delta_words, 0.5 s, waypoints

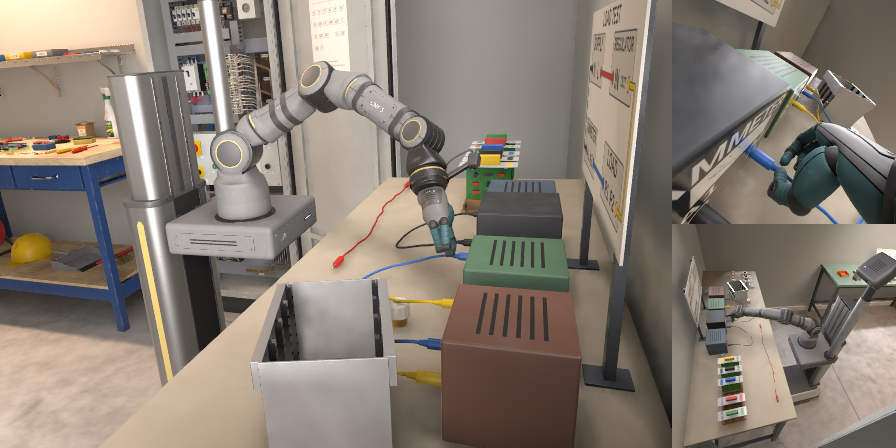R 169 320 788, 27 96 -10, -33 0 -94, 0, tips 14 30 89, 16 48 91, 5 37 57. Base. Camera 372, -2 31 95, 100 7 0

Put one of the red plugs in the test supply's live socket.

R right 3 up 25 away 104 ccw 15 tipright 1 open 17t499487501i498511501m500499505 B500500500
